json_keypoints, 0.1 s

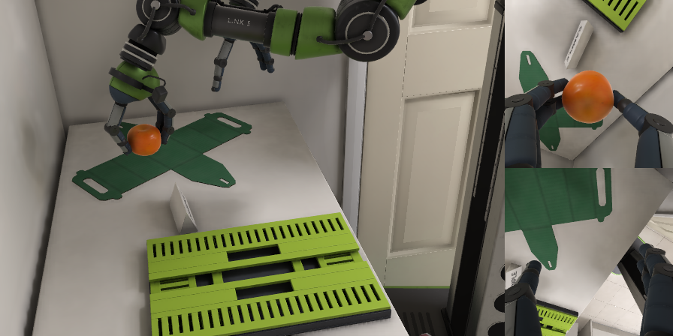R 483 -51 172, 0 0 -100, -71 -71 0, 126, tips 0 -75 146, 12 74 147, -12 74 147. L 647 224 161, 0 -1 -100, 74 67 -1, 50, tips 0 34 145, 12 -34 147, -12 -32 146. Base. Camera 376 1189 686, 7 -85 -52, -100 -5 -4
{"right": {"points": [483.0, -51.1, 292.5, 534.3, 0.5, 172.3, 431.1, -102.9, 172.6], "thumb": [0.0, -74.9, 145.6], "index": [11.5, 73.6, 146.7], "middle": [-11.5, 73.6, 146.7]}, "left": {"points": [647.1, 224.7, 281.3, 672.9, 247.7, 161.1, 620.5, 200.5, 161.6], "thumb": [0.0, 34.2, 144.9], "index": [11.5, -34.2, 146.6], "middle": [-11.5, -32.5, 146.1]}, "base": [0.0, 0.0, 0.000]}

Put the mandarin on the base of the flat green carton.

{"right": {"points": [478.5, -53.6, 294.2, 530.2, -1.7, 174.3, 427.1, -105.1, 174.1]}, "left": {"points": [642.5, 222.4, 284.7, 663.2, 240.6, 164.7, 622.0, 203.5, 164.8], "thumb": [0.0, 26.8, 143.7], "index": [11.5, -27.0, 145.6], "middle": [-11.5, -28.1, 145.6]}, "base": [-1.1, -0.6, 0.000]}
